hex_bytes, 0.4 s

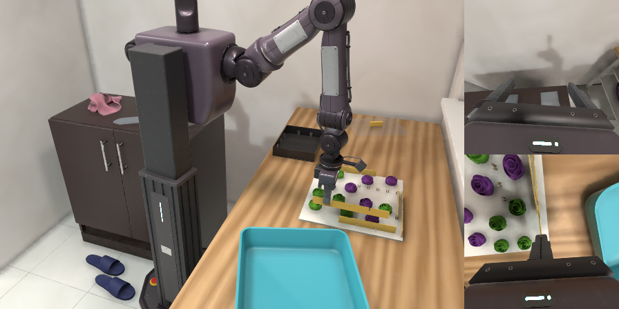R 284 717 1004, 0 100 0, -39 0 -92, 1. L -175 559 1886, 22 66 72, 88 18 -44, 110. Base. Camera 809, -1 48 88, 100 2 0

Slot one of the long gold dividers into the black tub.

6303936B67F47EF3CAFFF8007FF808800800800000800800800
